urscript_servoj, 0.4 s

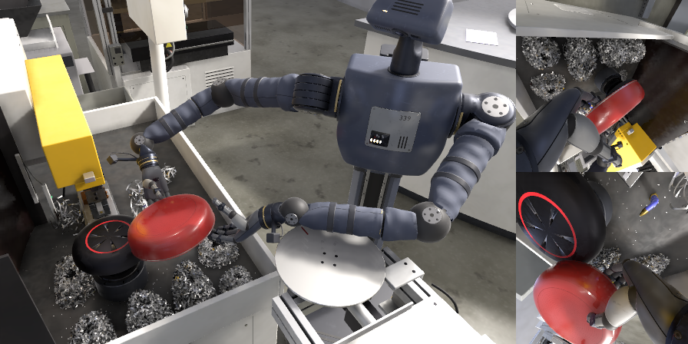R joints 125 115 -140 66 139 -74 69, 325 -612 244, 68 73 0, 6 -6 -100, 64, tips 15 8 124, 21 90 125, 4 85 125, -13 85 122, -27 87 109. L joints 62 -17 -93 70 -127 21 3, 399 -410 313, 0 -98 20, -14 20 97, 96, tips 15 12 123, 21 -98 126, 4 -106 125, -13 -107 121, -28 -104 102. Torso joints 728. Camera 1116 -71 1061, -77 -23 -60, -29 96 1
servoj([2.1827, 2.0083, -2.4357, 1.1450, 2.4337, -1.2883, 1.2122]) # right
rq_move(84) # right
set_thumb([0.015, 0.008, 0.124]) # right
set_index([0.021, 0.090, 0.125]) # right
set_middle([0.004, 0.085, 0.125]) # right
set_ring([-0.013, 0.085, 0.122]) # right
set_little([-0.027, 0.087, 0.109]) # right
servoj([1.0884, -0.2941, -1.6264, 1.2247, -2.2147, 0.3704, 0.0445]) # left
rq_move(0) # left
set_thumb([0.015, 0.012, 0.123]) # left
set_index([0.021, -0.098, 0.126]) # left
set_middle([0.004, -0.106, 0.125]) # left
set_ring([-0.013, -0.107, 0.121]) # left
set_little([-0.028, -0.104, 0.102]) # left
set_torso([0.728])

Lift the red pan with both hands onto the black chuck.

servoj([2.0017, 2.0940, -2.2724, 1.3472, 2.3745, -1.1744, 1.4007]) # right
rq_move(89) # right
set_index([0.021, 0.087, 0.125]) # right
set_little([-0.028, 0.088, 0.110]) # right
servoj([1.0868, -0.2920, -1.6237, 1.2301, -2.2223, 0.3741, 0.0482]) # left
set_index([0.021, -0.095, 0.127]) # left
